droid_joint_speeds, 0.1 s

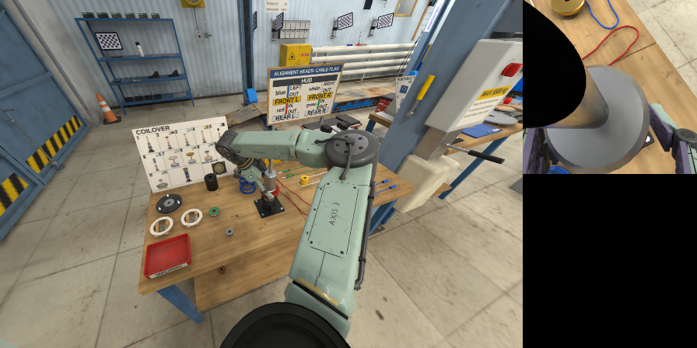R joints 16 109 -104 98 -91 105 -23, 720 136 126, 19 -55 -82, -97 -21 -8, 78. Torso joints 605. Base. Head 17 41. Camera 236 25 623, 72 22 -66, 30 -96 0

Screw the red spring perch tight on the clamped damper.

[-0.03, -0.01, -0.01, -0.07, 0.05, 0.05, 0.08, 0.24, -0.002, 0.000, 0.000, 0.00, 0.00, 0.00]
